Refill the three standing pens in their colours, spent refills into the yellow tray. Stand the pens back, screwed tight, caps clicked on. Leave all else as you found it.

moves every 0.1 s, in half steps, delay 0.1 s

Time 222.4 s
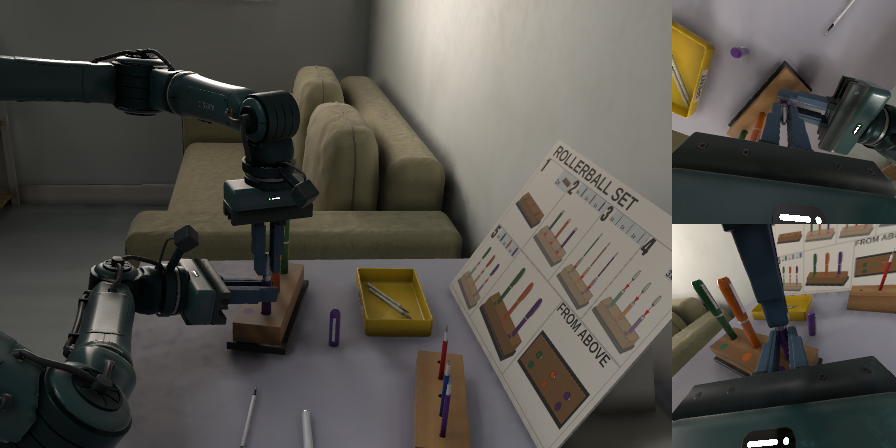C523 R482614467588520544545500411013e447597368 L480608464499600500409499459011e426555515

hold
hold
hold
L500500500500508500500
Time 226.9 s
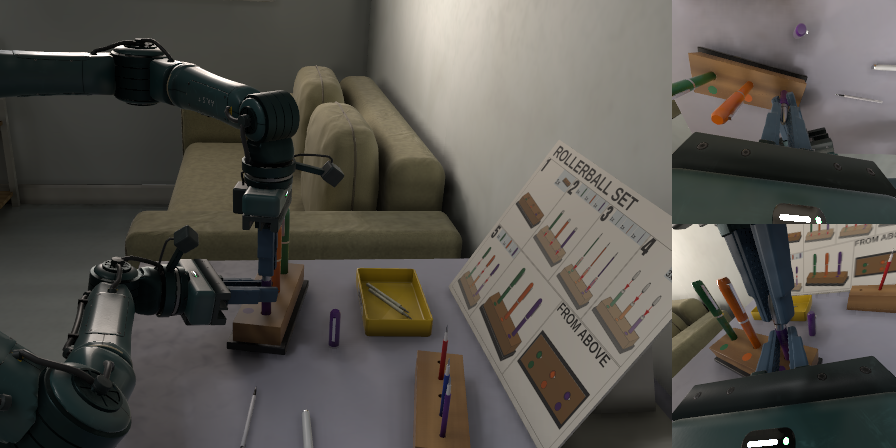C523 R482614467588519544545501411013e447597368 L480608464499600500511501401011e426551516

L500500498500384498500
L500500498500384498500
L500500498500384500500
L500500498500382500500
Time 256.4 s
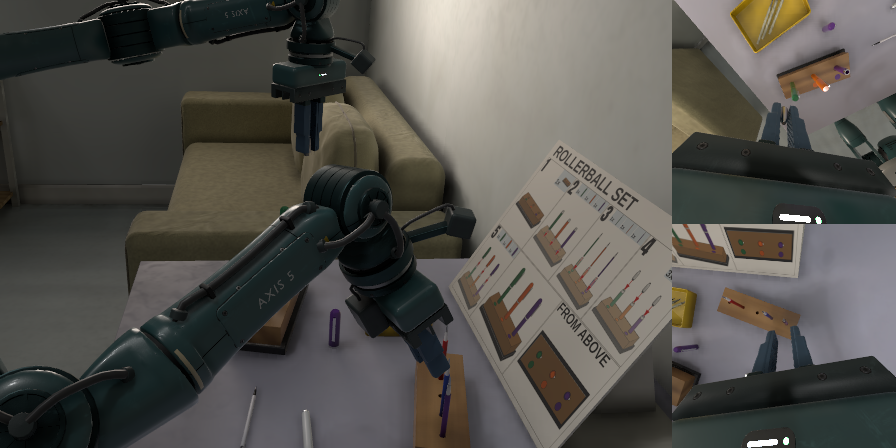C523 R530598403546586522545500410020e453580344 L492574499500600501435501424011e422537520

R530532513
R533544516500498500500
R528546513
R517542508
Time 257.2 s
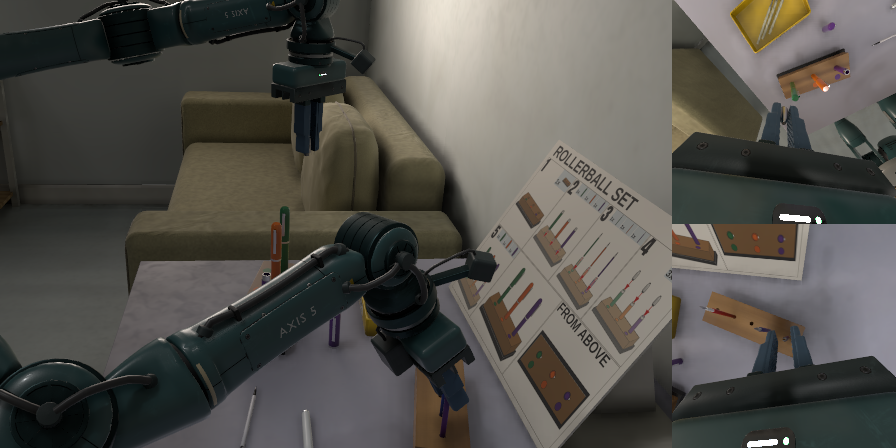C523 R537610406546586523545500411020e453582350 L492574499500600501435501424011e422537520

R500498500500500500487
hold
hold
hold
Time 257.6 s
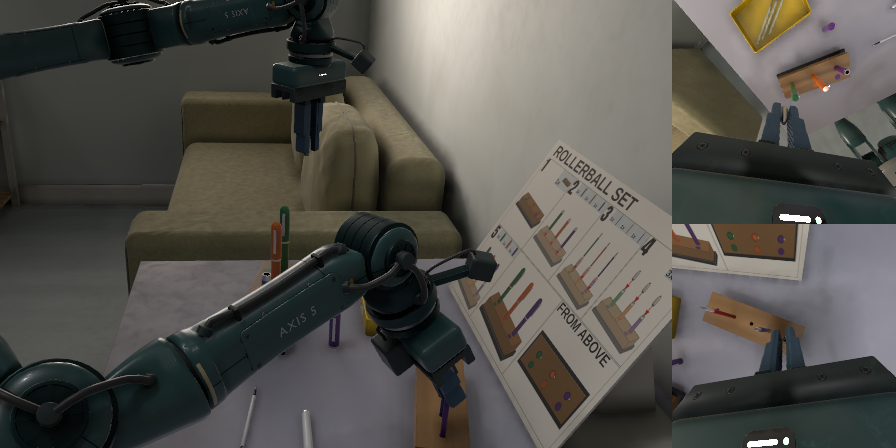C523 R537610406546586523545500411006e453582350 L492574499500600501435501424011e422537520

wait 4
R500500502
hold
R500500502
hold
hold
R500454500 L501500504
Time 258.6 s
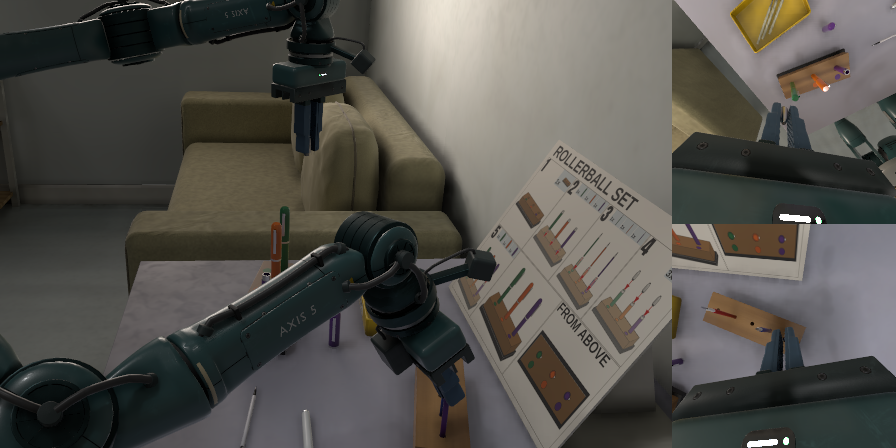C523 R537610407546586523545500411006e453582350 L492574499500600501435501424011e422537520

R497410505 L500500508
R480404524 L500498508
R456432547
R441456566
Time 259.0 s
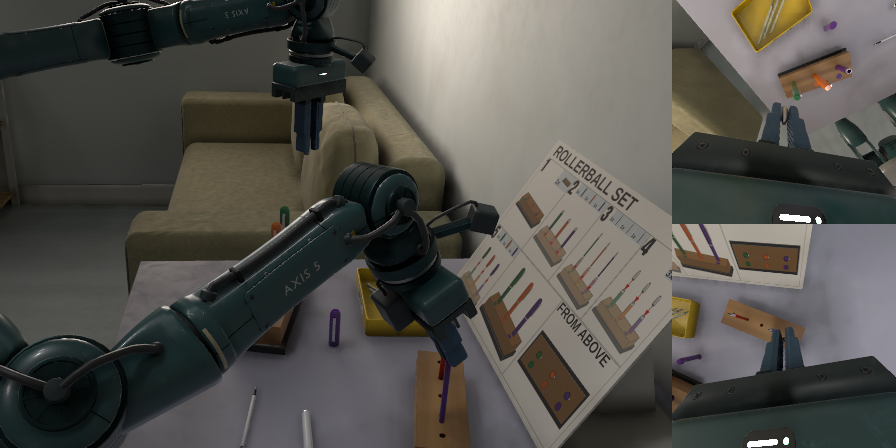C523 R533595410546586523545500411006e456577351 L492574500500600501435501424011e422537520

R433466577
R430472580500502500500
R430474578
R428476580500500500500e504504552
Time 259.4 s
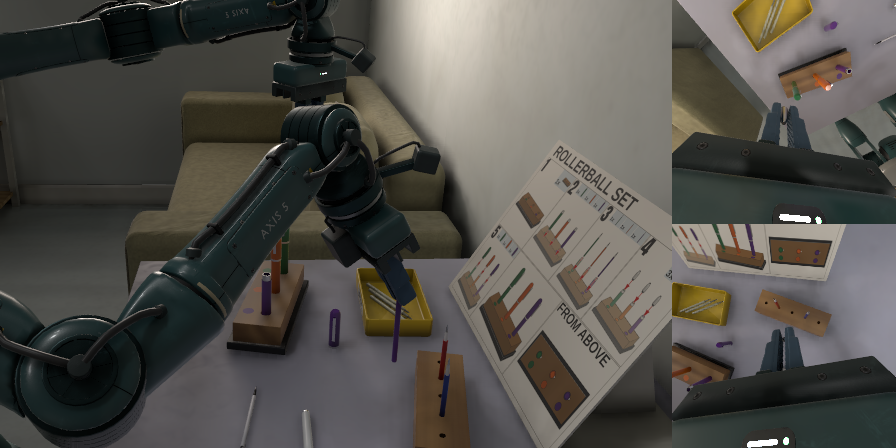C523 R519587426546586522545500411006e458577359 L492574500500600501435501424011e422537520

R428474580
R428474580
R430474578500500500500e510476552
R430474580e510468552
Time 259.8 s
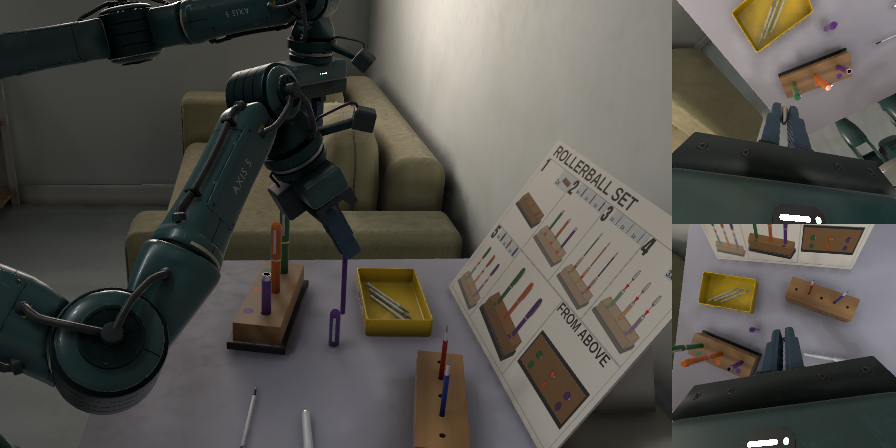C523 R503582442546586522545499411006e459575370 L492574500500600501435501424011e422537520

R430472580e512452552 L500500500
R428472580e513438550
R433478575e510436545
R444502563e501466541
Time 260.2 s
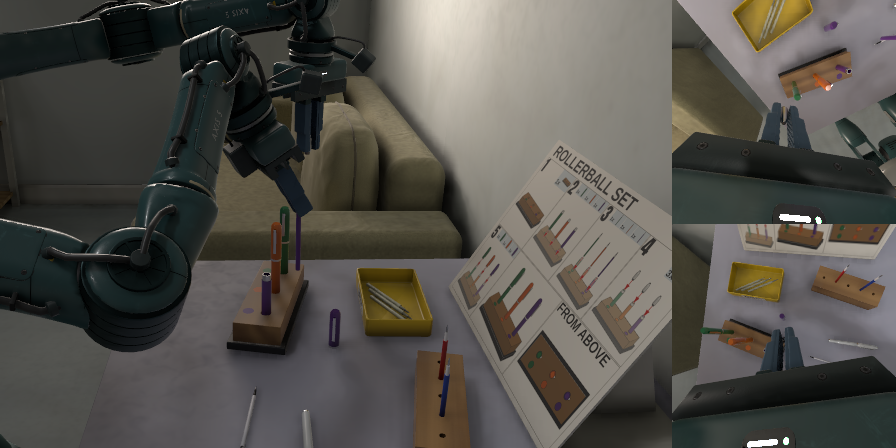C523 R488577459546586522545499411006e461563381 L492574500500600501435501424011e422537520

R458526548502500500500
R478540526
R492538508
R500524500
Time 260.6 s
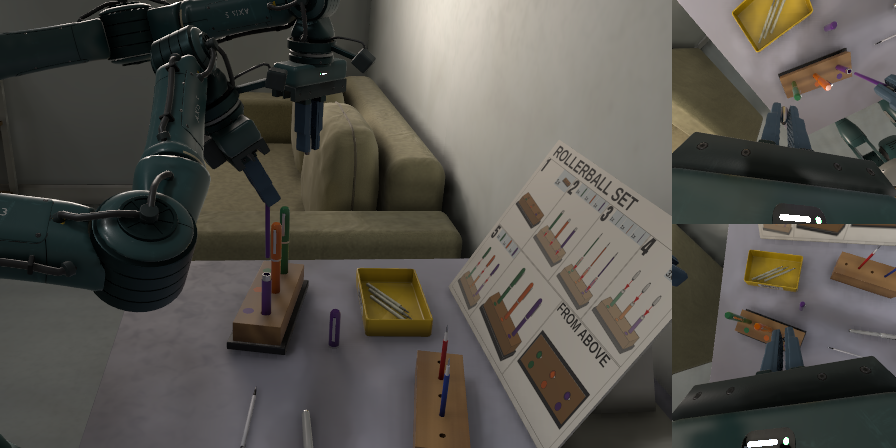C523 R480582467545586522545500411006e460565385 L492574500500600501435501424011e422537520

R500508498
hold
hold
hold
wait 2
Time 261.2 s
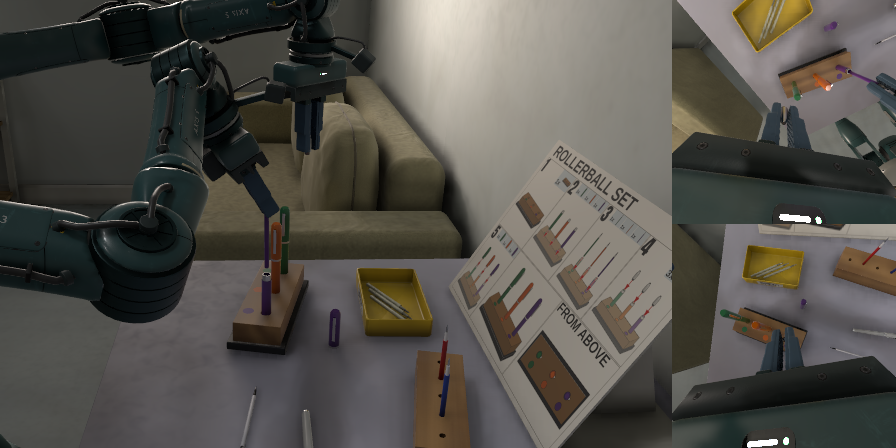C523 R480584467545586523545500411006e460566385 L492574500500600501435501424011e422537520

R500506498
R502512499
R502516499
R500514500
R498512500
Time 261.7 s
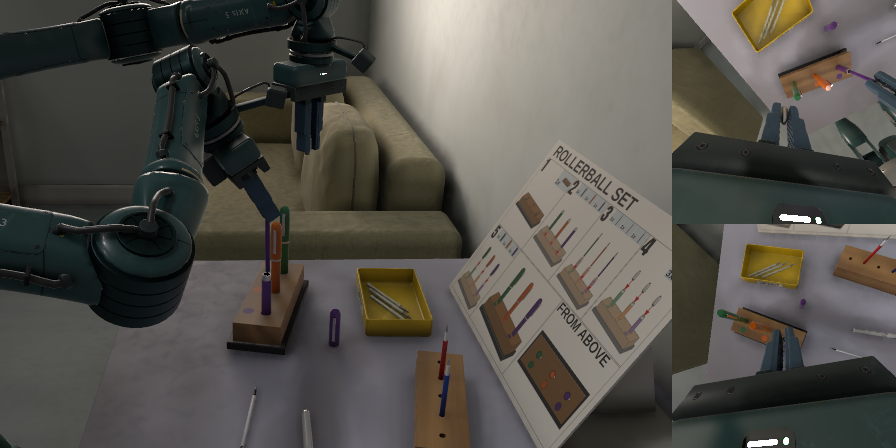C523 R481586467545586523545500411006e460567384 L492574500500600501435501424011e422537520

R500510500
hold
hold
hold
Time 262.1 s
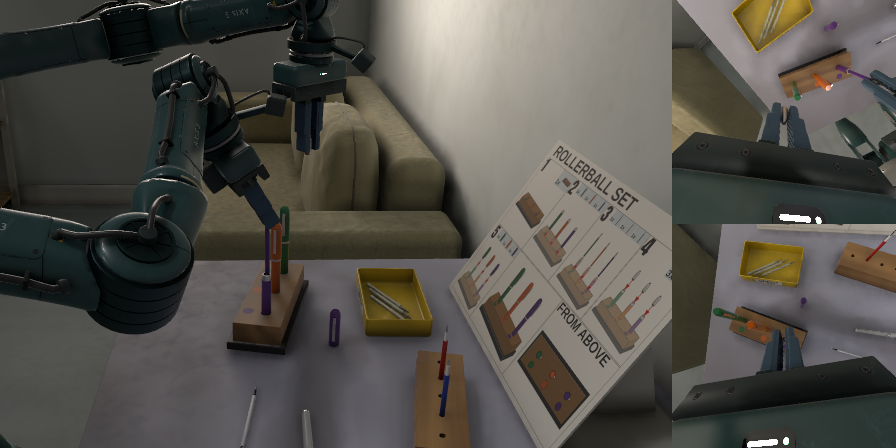C523 R481588467545586523545500411006e460568384 L492574500500600501435501424011e422537520

R500526500
R500552500
R500568498
R500568498
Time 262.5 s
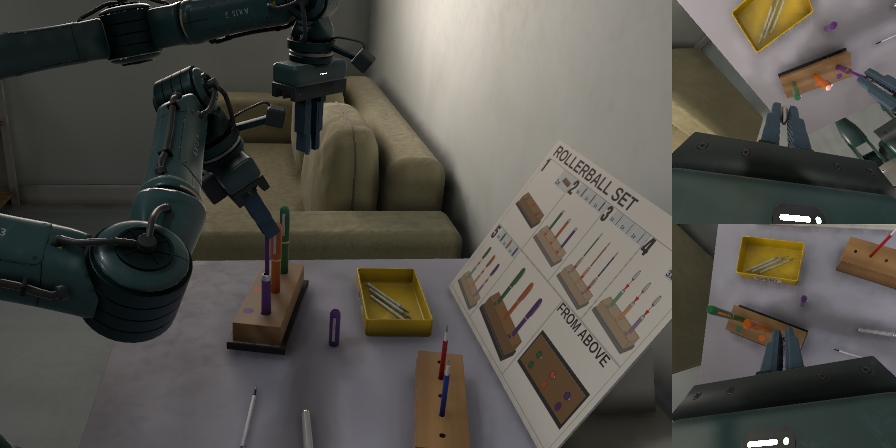C523 R481595467545586523545500411006e459572382 L492574500500600501435501424011e422537520

R500554500
R500534500
R500516500
hold
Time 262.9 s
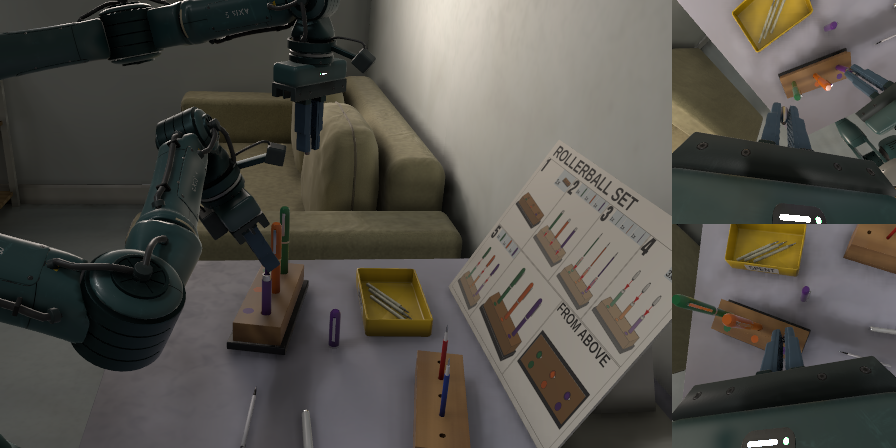C523 R481605467545586523545500410006e457576381 L492574500500600501435501424011e422537520

hold
hold
R500498500500500500521
hold
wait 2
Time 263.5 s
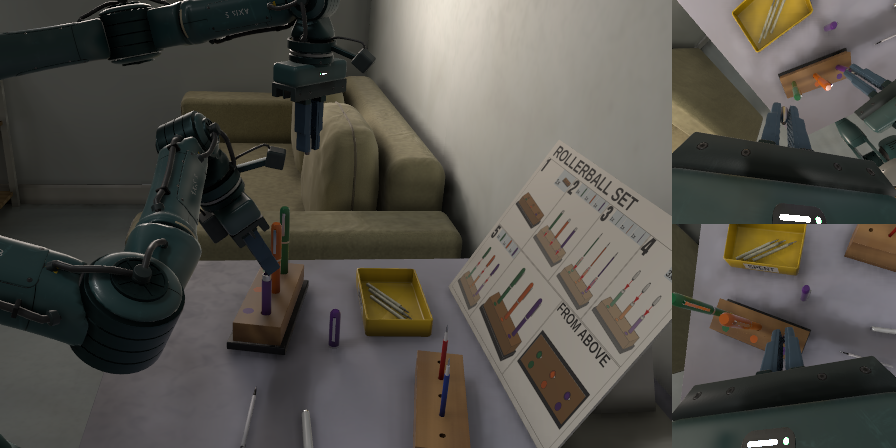C523 R481605467545586523545500410006e457576381 L492574500500600501435501424011e422537520

hold
hold
hold
hold
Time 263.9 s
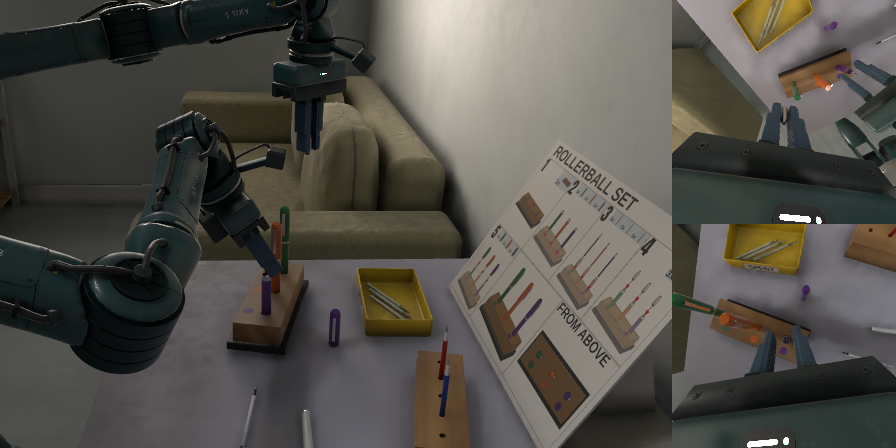C523 R481605467545586523545500410027e457576381 L492574500500600501435501424011e422537520

R500502500503500497504
R500504500507498487500
R502504500509498478500
R502504500513500470500
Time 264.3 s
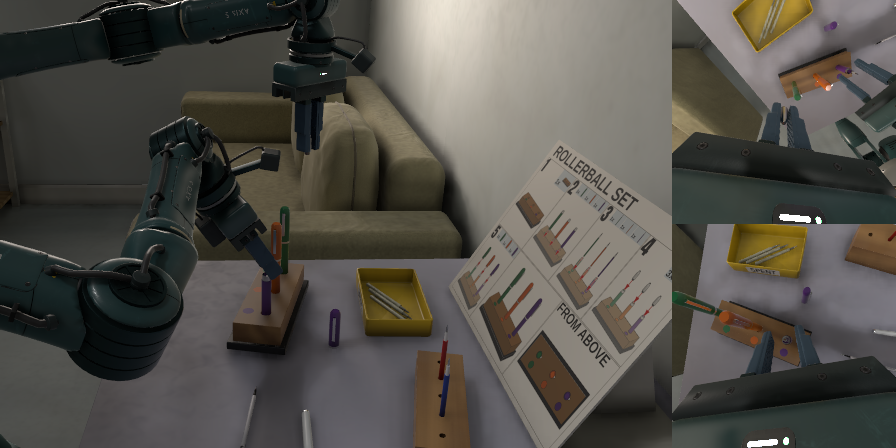C523 R481605467552581527545500411031e457578378 L492574500500600501435501424011e422537520

R502504500516500467500 L496506489500502500500
R502506500517500465500 L489514469500508500500
R502504500517500465500 L482524446500516500500
R500504500517498465500 L478532429500522500500
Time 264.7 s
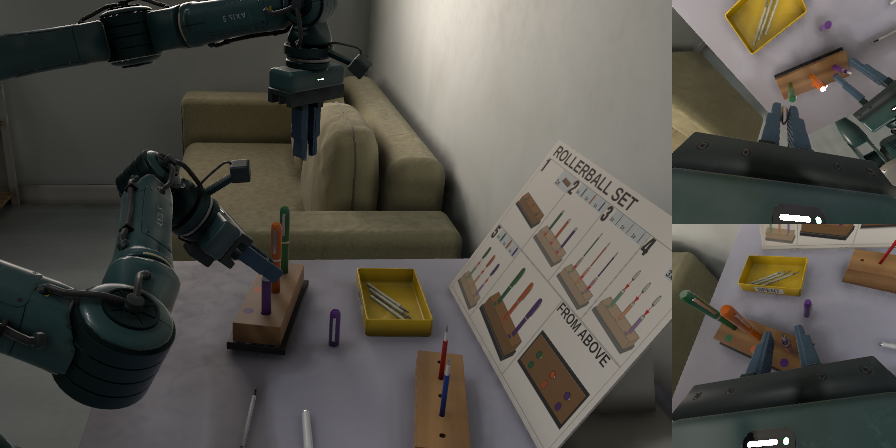C523 R482606467570562535545500410031e456582374 L490577494500600501431501428011e422539521

R500506500517498465500 L474538418500526500500
R502512500517500465500 L473538414500526500500
R502520500517500465500 L473538414500526502500
R503530503517500465500 L473538415498526501500
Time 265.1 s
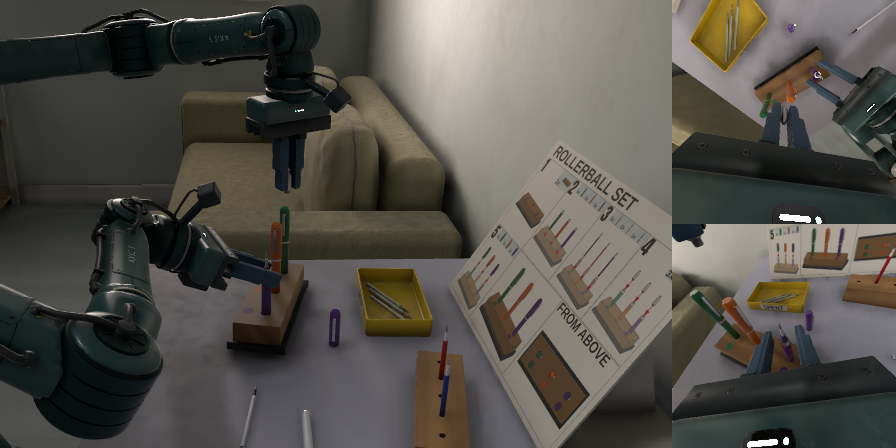C523 R482609467583538541545499411031e453587370 L485585476500600502418501442011e424543518

R503532503516498469500 L476540427498524500500
R501526504512498476500 L482546446500522500500
R500514502507498487500 L491546467500518500500
R500504502503500495500 L497540487500514500500
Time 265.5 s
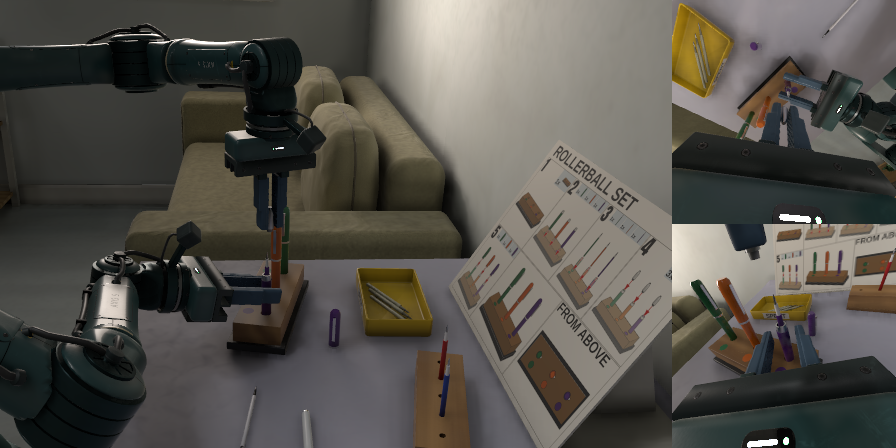C523 R482614467588519544545500411031e450592370 L481594464500600501410500456011e426548515

L499526498500508500500
R500500500
L500502500
hold
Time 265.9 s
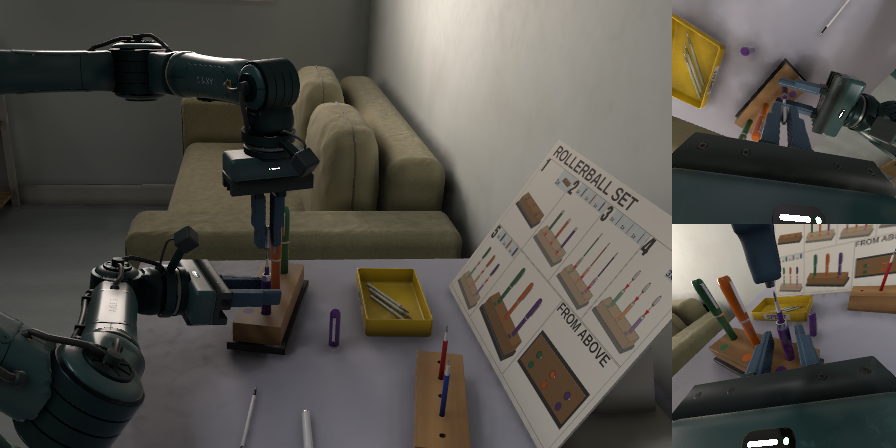C523 R482615467588519544545500411031e449593370 L480597464500600501409500460011e426550515

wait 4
R502500499 L500510500
R503500497500500500470 L500522498
L500526498
L500522500
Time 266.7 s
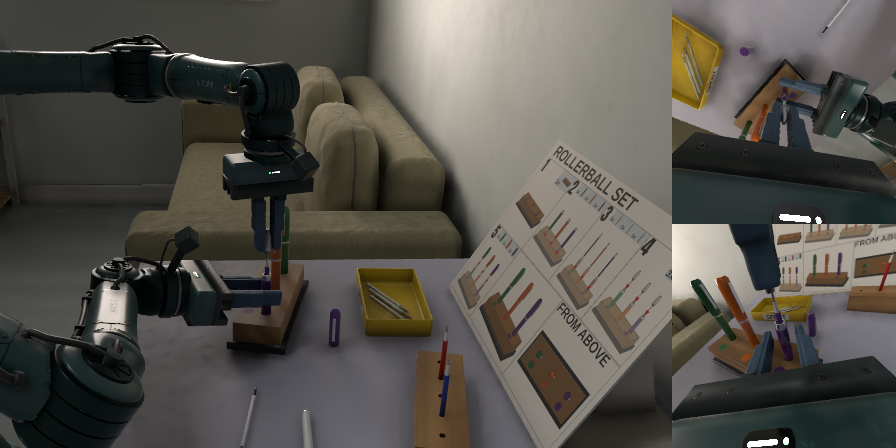C523 R483615467588519544545500411024e450592370 L481600463500600501409500460011e426551515

hold
L500504500
hold
hold
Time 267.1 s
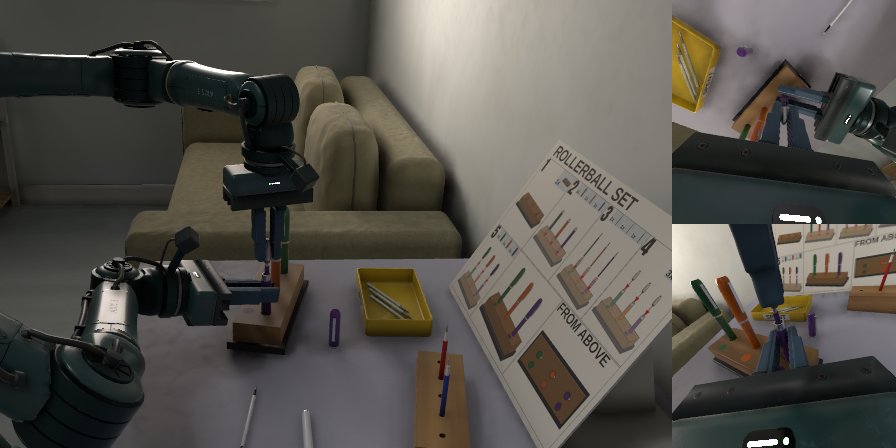C523 R483615467588519544545500411013e450592370 L481602463500600501409500459011e426552515

hold
L501504502
L503508505
L503510505
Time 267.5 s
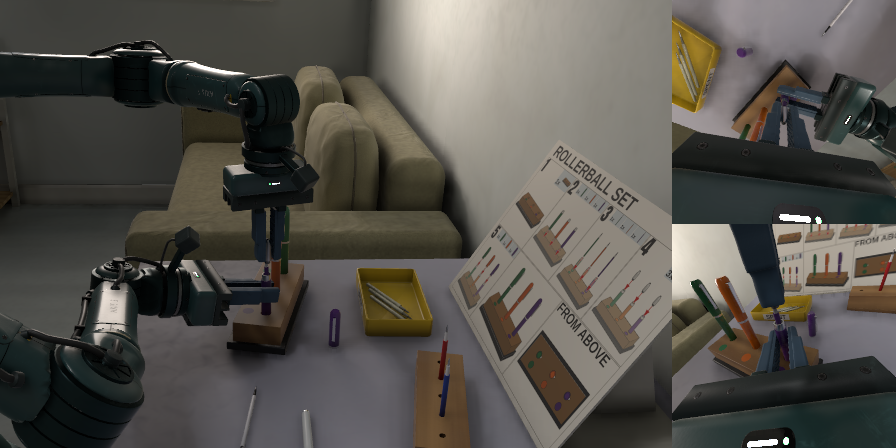C523 R483615467588519544545500411013e450592370 L481603464500600501409500460011e426553515

L501510502
L500508500
L497506497
L495506497
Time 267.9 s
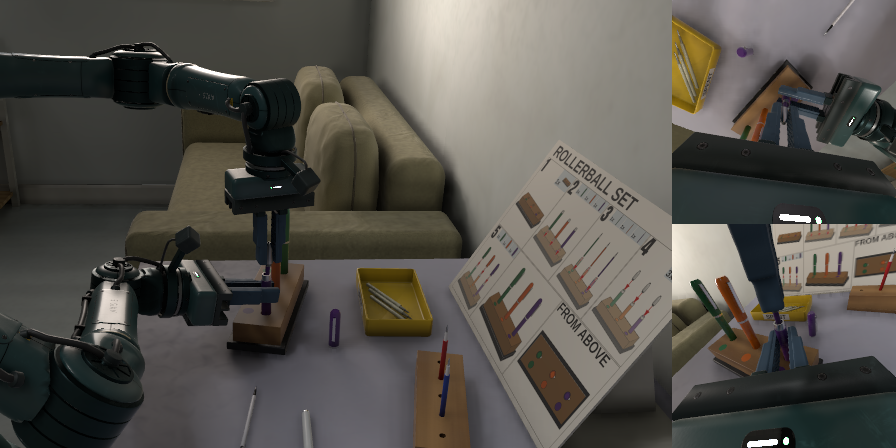C523 R483615467588519544545500411013e450592370 L481604464500600501409500459011e426553515

L493506496
L493506496
L495506497
L500510500
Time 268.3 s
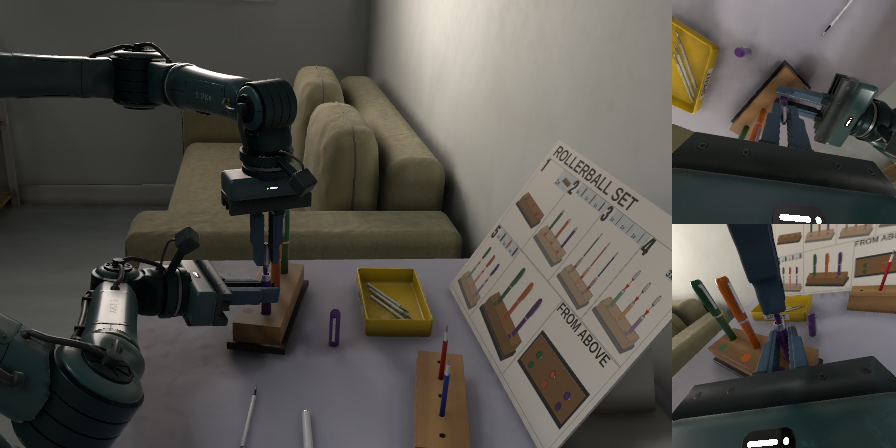C523 R483615467588519544545500411013e450593370 L480604463500600501409501459011e426553515

L505508503
L505504503
hold
hold
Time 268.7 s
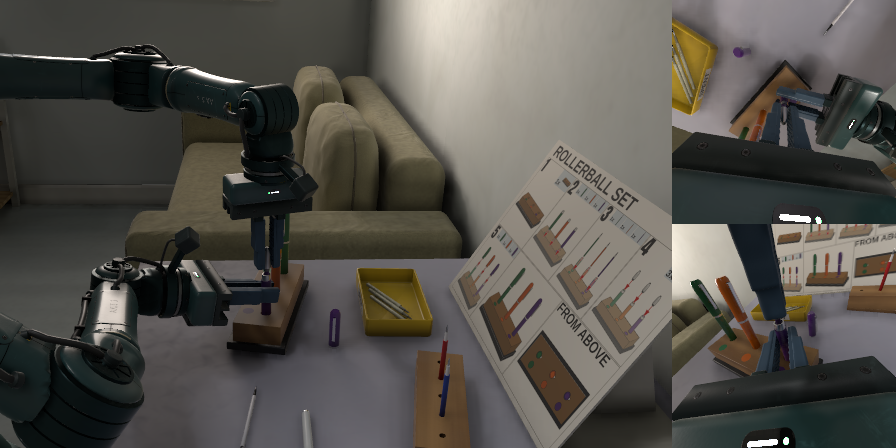C523 R483615467588519544545500411013e450593370 L480606464500600501409500459011e426554515

L500508500
L500514500500508500500
L500512500500546500500
L501504502500588502500
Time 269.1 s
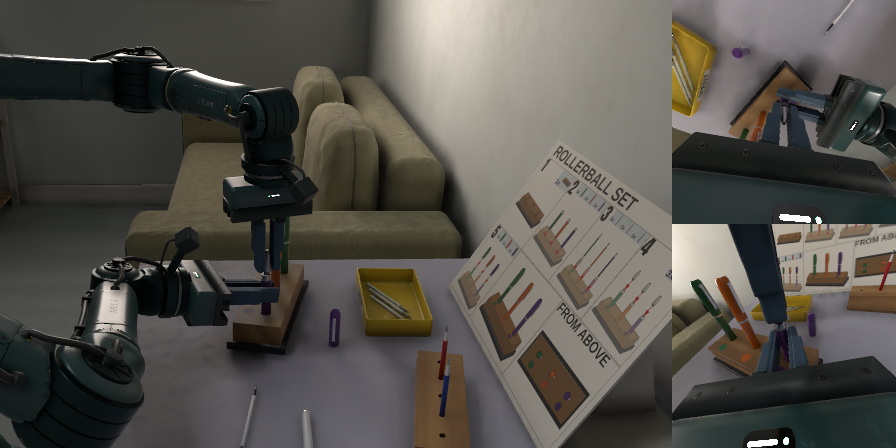C523 R483615467588519544545500411013e450593370 L480607464500600501406500465011e426554515

L501502502500610502500
L501502502500616500500
L501502502500616500500
L502502500500616500500
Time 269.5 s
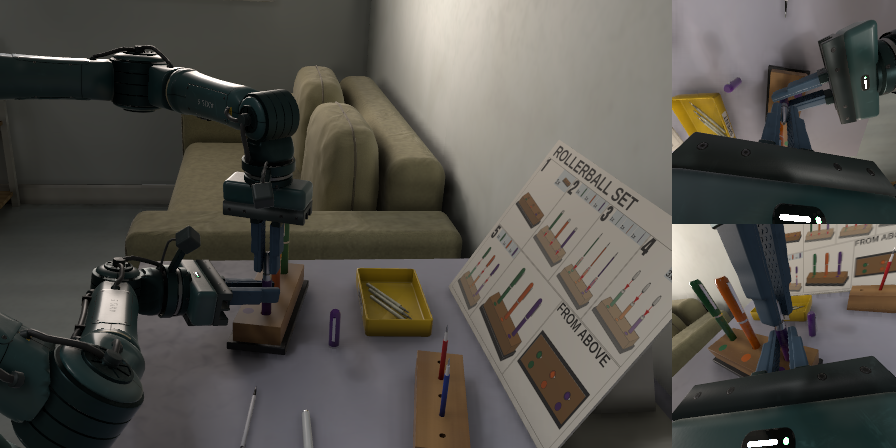C523 R483615467588519544545500411013e450592370 L480607464500600501409500542011e426554515

L502502500500614502500
L502502500500614502500
L502502500500616500500
L502502500500616500500
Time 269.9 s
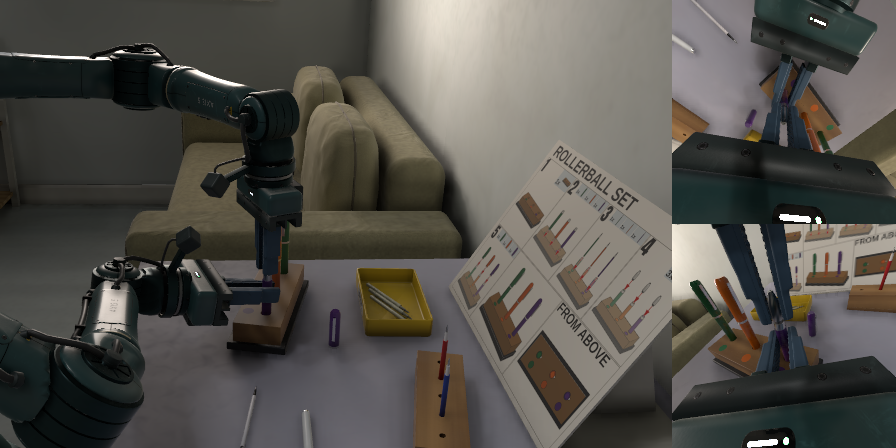C523 R483615467588519544545501411013e450593370 L480607464499600501469499595011e426553515

L502502500500616500500
L502502500500616500500
L502502500500616500500
L502502499502616500500
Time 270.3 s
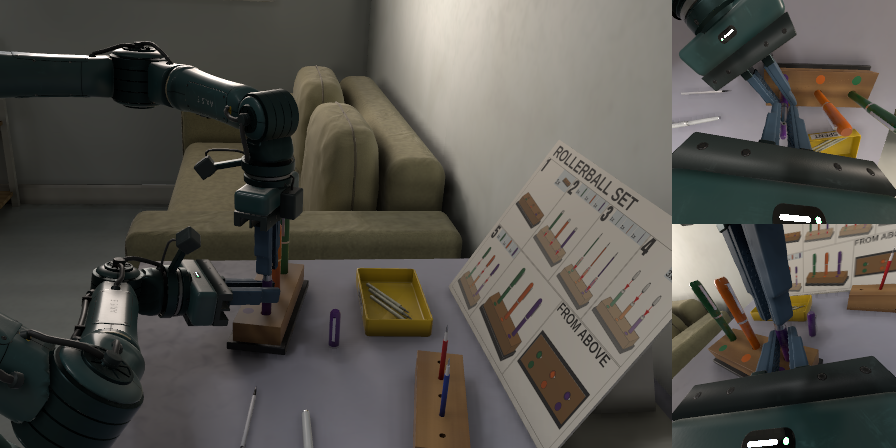C523 R483615467588519544545501411013e450593370 L480607464500600500551500586011e426552516

L502502499502614500500
L502502499500616500500
L500502498500616502500
L500502498500616500500
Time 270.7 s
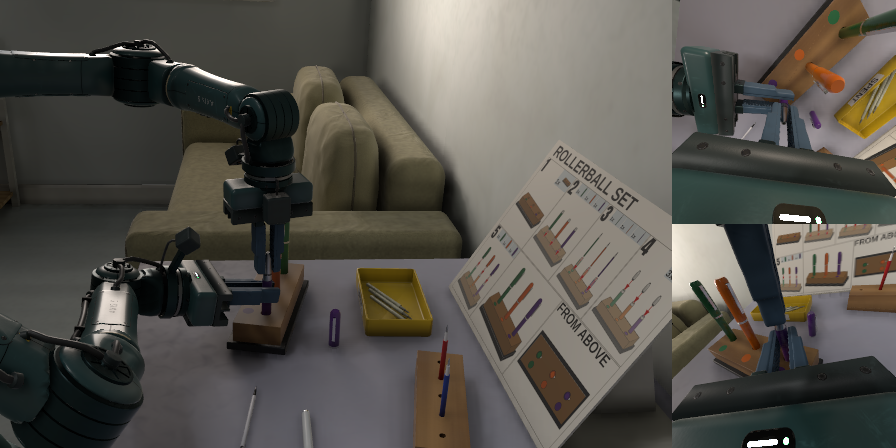C523 R483615467588519544545501411013e449593370 L480607464500600501598500520011e426552515

L500502498500614500500
L500502498500616502500
L500502498500616502500
L500502498500614502500
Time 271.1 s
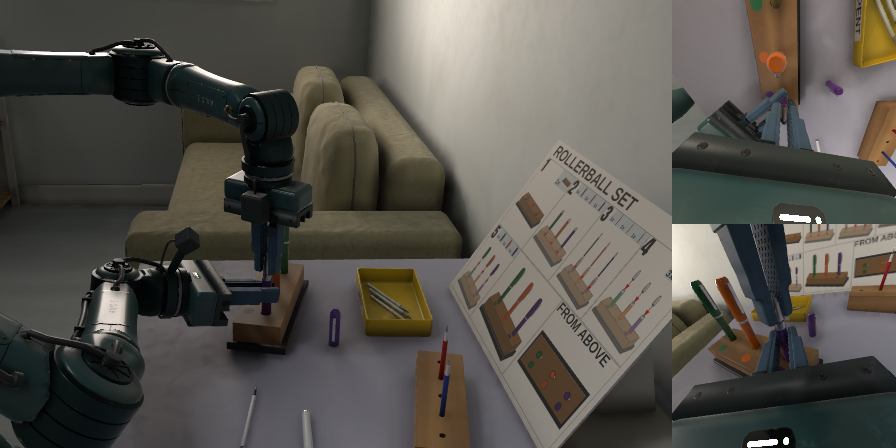C523 R483615467588518544545501411013e450593370 L481608464500600501580501441011e426551515

L499502498500614502500
L499502498500616502500
L498502500500616502500
L498502500500608502500
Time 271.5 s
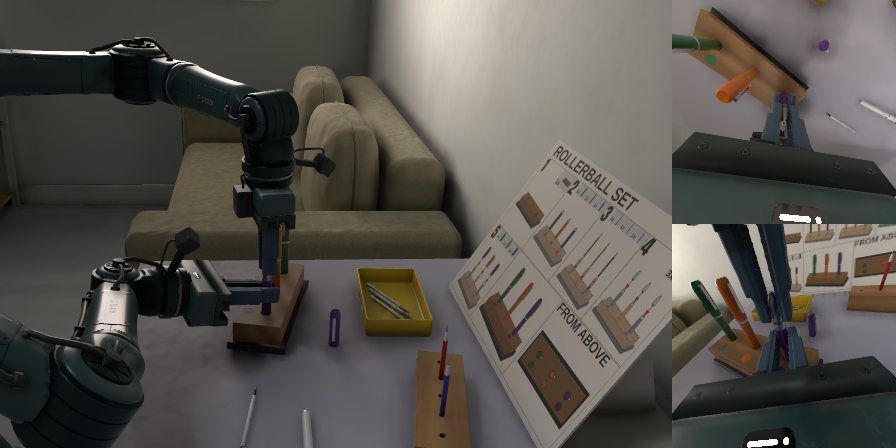C523 R483615467588518544545501411013e449593370 L481608464500600501510501401011e426551516

L500502500501568502500
L500502500502526500500
hold
hold
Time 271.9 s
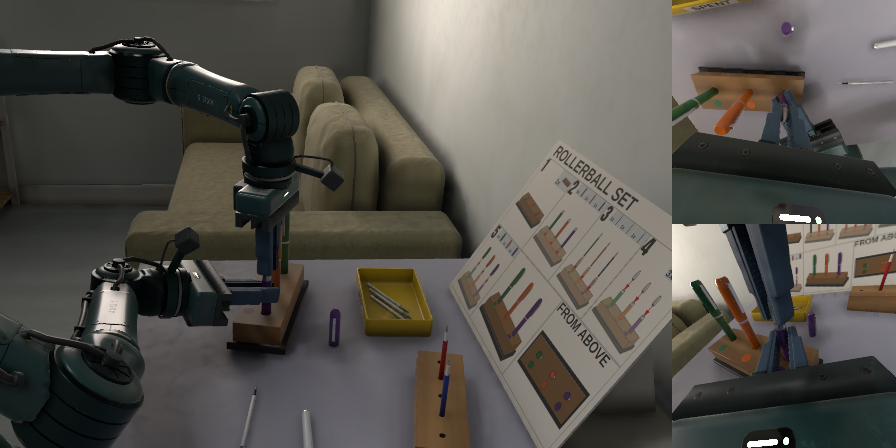C523 R483615467588518544545501411013e449593370 L481608464500600500469501405011e426551515

L500502500502500500512
hold
hold
hold
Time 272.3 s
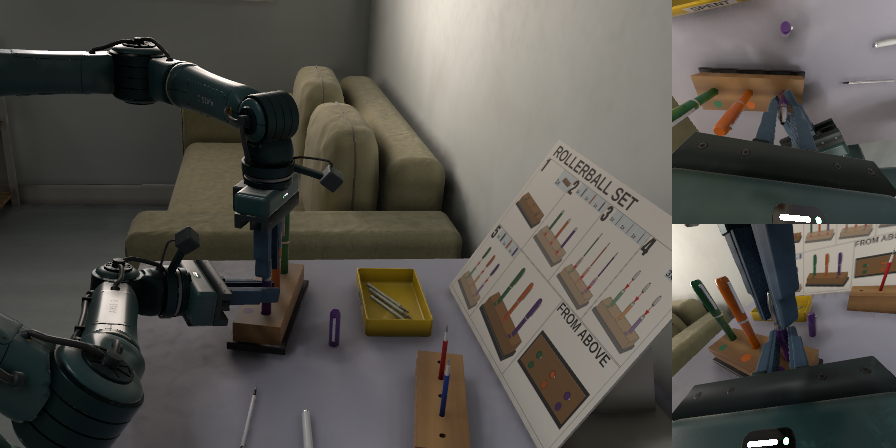C523 R483615467588519544545500411013e450593370 L481608464500600501469501405023e426551515

L500498500500492500500
L500498500500454500500
L500500500500410500500
L500500500500390498500
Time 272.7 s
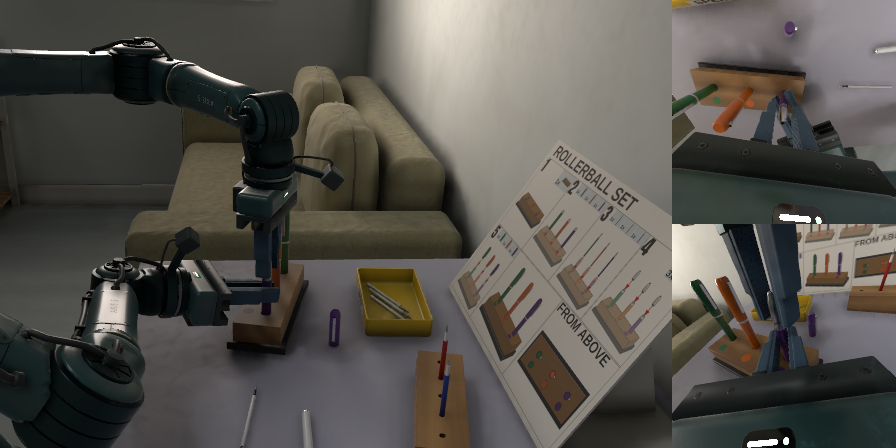C523 R483615467588519544545500411013e450592370 L481608464500600501491501400023e426551515

L500500500500386498500
L500500500500384498500
L500500500500384500500
L500500500500386500500
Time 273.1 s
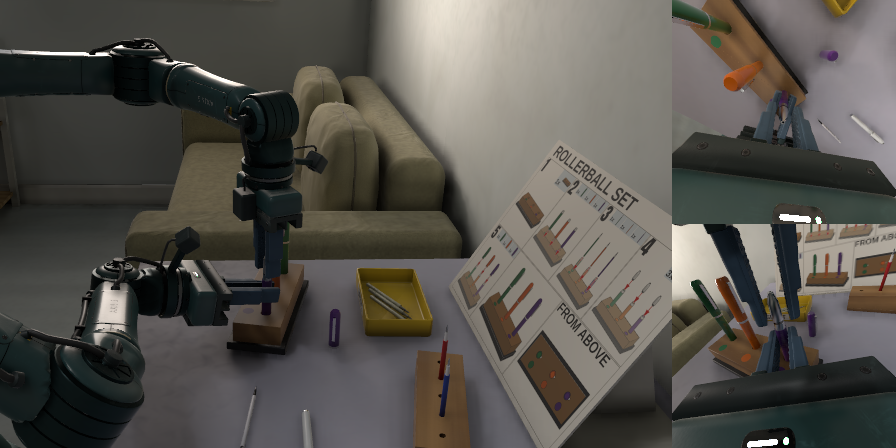C523 R483615467588519544545500411013e450593370 L481608464500600501568501426023e426551515

L500500500500386498500
L500500500500384498500
L500500500500384498500
L500500500500384500500
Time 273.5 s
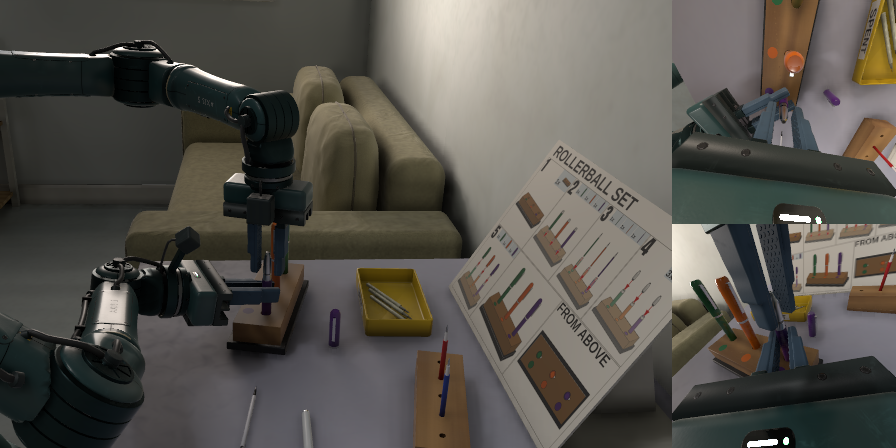C523 R483615467588519544545500411013e450593370 L481608464500600501600500501023e426552515

L500500500500386498500
L500500500500386498500
L500500500500384498500e502496499
L500500500500384500500
